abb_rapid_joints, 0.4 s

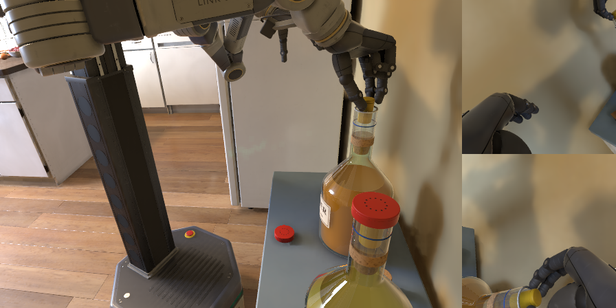R joints 22 101 -90 67 102 -48 -30, 641 -3 1038, 34 -3 -94, 36 93 10, 18, tips 15 30 124, 24 64 125, 7 62 126, -10 42 56, -22 42 51. L joints -88 -51 130 136 63 -89 14, 388 321 1040, 33 -2 -94, -94 3 -33, 96, tips 15 12 123, 21 -106 124, 4 -106 125, -13 -107 122, -28 -104 102. Torso joints 534. Base. Camera 744 -550 1233, -52 70 -48, 83 55 -9
T_ROB_R: MoveAbsJ [21.8,100.6,-90.0,67.1,102.0,-47.7,-29.6], vmax, fine, tool0;
T_ROB_R: g_MoveTo 18.0;
T_ROB_R: Set_thumb [14.8,30.3,124.0];
T_ROB_R: Set_index [23.8,64.1,125.2];
T_ROB_R: Set_middle [6.7,62.4,126.0];
T_ROB_R: Set_ring [-10.0,42.2,56.2];
T_ROB_R: Set_little [-21.9,41.9,51.0];
T_ROB_L: MoveAbsJ [-88.1,-51.3,130.3,135.5,63.4,-88.8,13.8], vmax, fine, tool0;
T_ROB_L: g_MoveTo 96.0;
T_ROB_L: Set_thumb [15.0,12.0,123.1];
T_ROB_L: Set_index [21.1,-105.7,124.2];
T_ROB_L: Set_middle [4.0,-106.2,125.3];
T_ROB_L: Set_ring [-12.6,-106.9,121.5];
T_ROB_L: Set_little [-28.1,-104.4,102.2];
Set_torso [533.9];
Set_base [0.0,0.0,0.0];

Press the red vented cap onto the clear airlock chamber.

T_ROB_R: MoveAbsJ [28.2,105.2,-90.5,78.5,98.4,-46.9,-13.8], vmax, fine, tool0;
T_ROB_R: g_MoveTo 54.6;
T_ROB_R: Set_thumb [15.5,11.1,124.1];
T_ROB_R: Set_index [23.9,81.7,125.2];
T_ROB_R: Set_middle [6.7,82.3,125.1];
T_ROB_R: Set_ring [-10.0,40.8,62.6];
T_ROB_R: Set_little [-22.0,40.6,54.2];
T_ROB_L: MoveAbsJ [-88.1,-51.4,130.4,135.6,63.5,-88.9,13.9], vmax, fine, tool0;
Set_base [-0.1,0.0,0.0];
